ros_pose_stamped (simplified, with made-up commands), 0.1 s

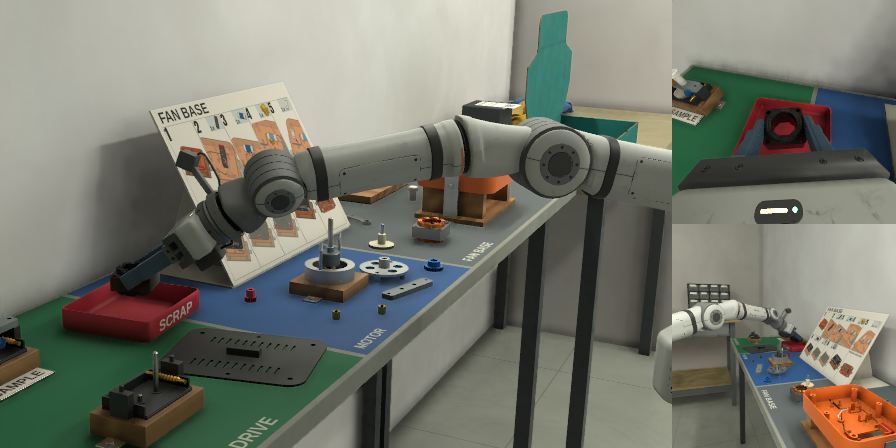R 656 725 68, 65 50 -58, 61 -79 0, 54. Camera -414 1533 498, 64 -72 -26, -74 -67 2
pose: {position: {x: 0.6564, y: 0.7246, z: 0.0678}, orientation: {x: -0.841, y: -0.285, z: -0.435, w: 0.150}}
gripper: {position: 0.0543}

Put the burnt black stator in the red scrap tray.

pose: {position: {x: 0.6582, y: 0.7263, z: 0.0454}, orientation: {x: -0.841, y: -0.285, z: -0.435, w: 0.150}}
gripper: {position: 0.0443}
